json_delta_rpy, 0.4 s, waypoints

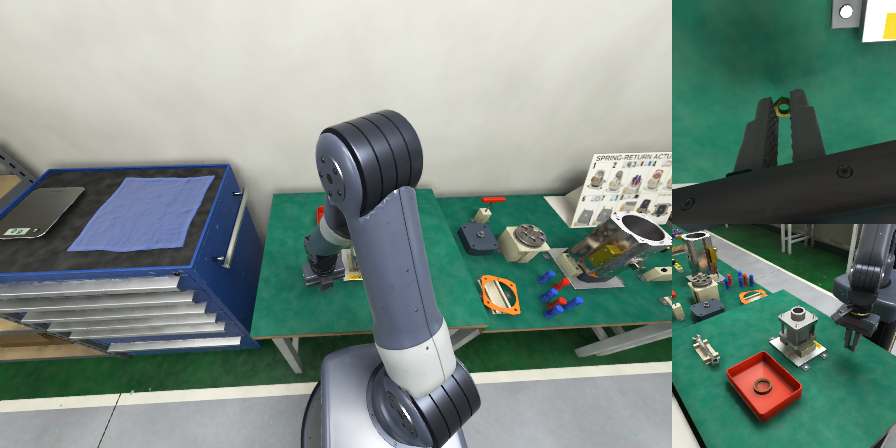R 359 166 49, 1 0 -100, 24 -97 0, 13. Base. Head -3 50. Camera 18 151 753, 64 -3 -77, -5 -100 0

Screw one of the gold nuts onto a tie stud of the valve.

{"arm": {"position": {"x": 19.5, "y": -11.0, "z": 80.0}, "rotation": {"roll": -0.4, "pitch": 0.2, "yaw": 50.3}, "grip": 0.09}, "base": {"forward": 0.4, "left": -0.2, "turn_left": 0.0}, "head": {"pan": 0.1, "tilt": -0.1}}
